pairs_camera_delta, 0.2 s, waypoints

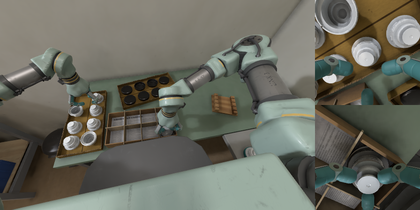R 45 112 581, 0 58 82, 19 80 -57, 32, tips 0 -25 131, 21 12 130, -20 12 130. L -359 -18 615, 0 58 81, -19 -80 57, 44, tips 0 30 133, 26 -15 132, -26 -15 132. Base. Camera 591, 0 -58 -81

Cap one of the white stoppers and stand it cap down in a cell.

R: position x=+0 y=+0 z=+0 rotation rx=-0.4 ry=+0.2 rz=+0.3 grip=+16 thumb thumb_x=+0 thumb_y=-7 thumb_z=+2 index index_x=+8 index_y=+5 index_z=+2 middle middle_x=-9 middle_y=+4 middle_z=+2 | L: position x=+0 y=+0 z=+0 grip=-1 thumb thumb_x=+0 thumb_y=+0 thumb_z=+0 index index_x=+0 index_y=+0 index_z=+0 middle middle_x=+0 middle_y=+0 middle_z=+0 | base forward=+0 left=+0 turn_left=+0.0
